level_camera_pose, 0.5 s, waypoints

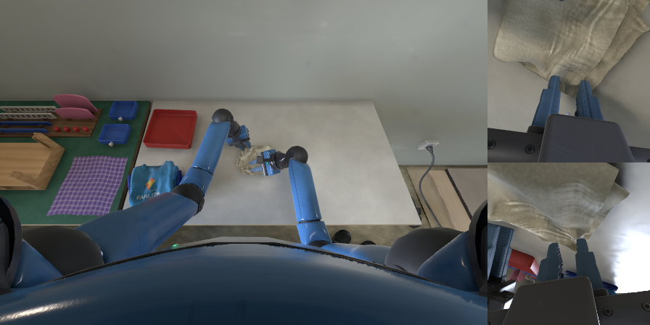R 42 767 387, -63 75 21, 21 43 -88, 20. L 9 773 494, 38 92 8, -92 39 -10, 22. Base. Camera 813, 0 88 47, 100 0 0
R511692347437575521521543412020 L502693374538592508408539490022 B500500500

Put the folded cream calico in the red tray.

R531679343449583524546550427020 L502683371537592508408538490025
